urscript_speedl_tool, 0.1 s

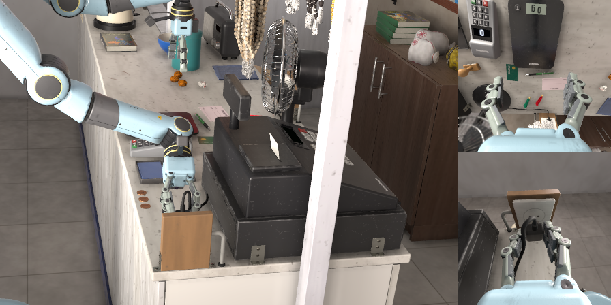R -43 801 1438, 14 44 -89, -98 -4 -17, 35. L -95 691 2131, 0 100 0, -23 0 97, 104. Camera 889, 3 41 91, 100 -7 0

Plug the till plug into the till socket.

speedl(in_tool([0.000, 0.000, 0.000, 0.00, 0.00, 0.00]), a=5) # right
rq_move(206) # right
speedl(in_tool([0.000, 0.000, 0.000, 0.00, 0.00, 0.00]), a=5) # left
rq_move(0) # left
